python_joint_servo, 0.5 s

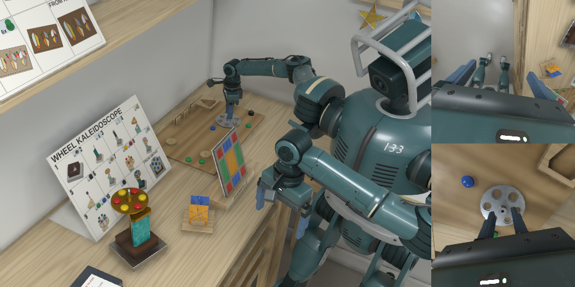R joints 100 141 -115 59 92 -70 -44, -143 -721 48, 0 0 -100, -59 -81 0, 34. L joints 103 8 -81 87 -77 102 -99, 415 -31 339, 0 0 -100, 0 -100 0, 110. Torso joints 454. Base. Camera 1119 415 1145, -58 -55 -60, -72 69 6
right.servo_j([1.754, 2.453, -2.014, 1.036, 1.610, -1.219, -0.766])
right.gripper.move(0.034)
left.servo_j([1.799, 0.148, -1.407, 1.523, -1.350, 1.774, -1.726])
left.gripper.move(0.110)
torso.move(0.454)
base.move(0.000, 0.000, 0.000)

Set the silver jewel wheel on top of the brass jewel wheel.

right.servo_j([1.804, 2.441, -2.058, 0.998, 1.596, -1.194, -0.779])
